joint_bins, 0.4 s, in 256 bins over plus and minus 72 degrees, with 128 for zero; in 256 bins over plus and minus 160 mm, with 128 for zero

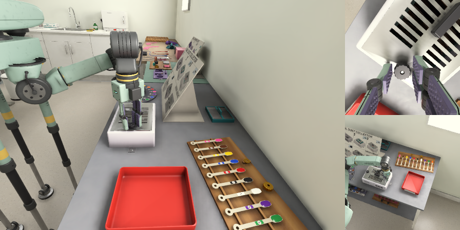R joints -40 104 70 106 70 104 150, 658 -120 96, 0 0 -100, 65 76 0, 31. Torso joints 521. Base. Camera 830 -598 415, -6 86 -50, 99 10 5

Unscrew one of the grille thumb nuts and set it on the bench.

128 128 128 128 128 127 124 31 128 128 128 128
